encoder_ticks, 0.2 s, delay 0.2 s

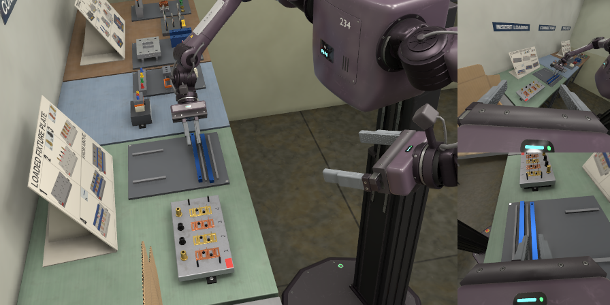R joints 42 80 -83 86 -32 41 -156, 401 -356 50, 19 72 -67, 97 -26 0, 20. L joints 61 130 -71 119 1 71 -94, 354 367 459, 43 -86 -29, -89 -45 3, 110. Torso joints 885. Base. Camera 781 919 991, -29 -74 -60, -91 41 -7
2528,2962,1107,3023,1687,2510,274,20,2742,3527,1239,3399,2061,2852,974,110,885,0,0,2048

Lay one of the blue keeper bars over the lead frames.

2519,2940,1106,3014,1701,2497,279,20,2742,3526,1239,3399,2061,2851,974,110,885,0,0,2048
